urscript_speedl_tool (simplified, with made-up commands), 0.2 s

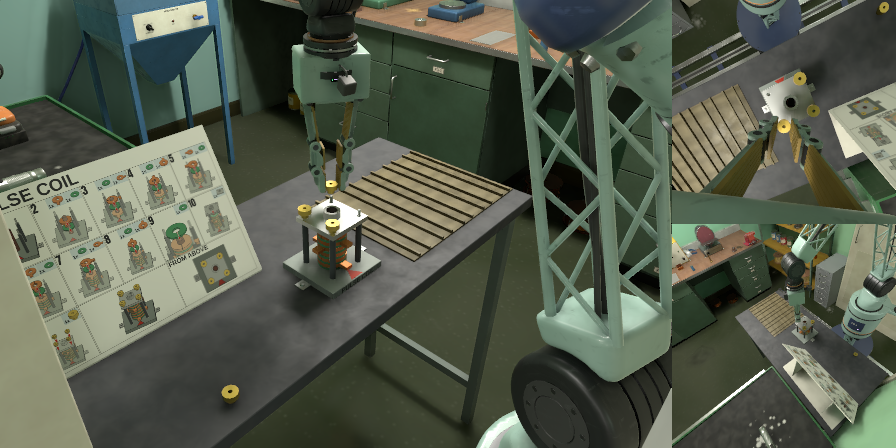R -9 517 935, 0 100 -1, -97 0 -23, 24. Base. Camera 693, 0 55 83, 100 0 0

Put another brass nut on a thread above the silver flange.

speedl(in_tool([-0.020, -0.010, 0.014, 0.00, 0.01, -0.12]), a=5)
rq_move(234)
set_base([0.000, 0.000, 0.00])
